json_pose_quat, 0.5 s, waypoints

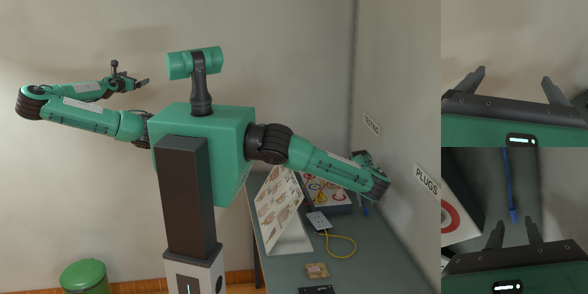R 566 -515 58, -11 -19 -98, 36 -92 14, 40. L 421 498 636, 100 -3 -7, -5 -97 -22, 110. Base. Camera -1217 -631 1165, 83 37 -42, 38 -92 -7
{"right": {"position": [0.566, -0.515, 0.058], "rotation": [0.083, 0.978, 0.178, -0.072], "gripper": 0.040}, "left": {"position": [0.421, 0.498, 0.636], "rotation": [0.065, -0.726, 0.093, -0.678], "gripper": 0.110}, "base": [0.000, 0.000, 0.000]}

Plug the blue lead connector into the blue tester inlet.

{"right": {"position": [0.570, -0.519, 0.018], "rotation": [0.083, 0.976, 0.188, -0.068], "gripper": 0.030}, "left": {"rotation": [0.065, -0.725, 0.093, -0.679]}}
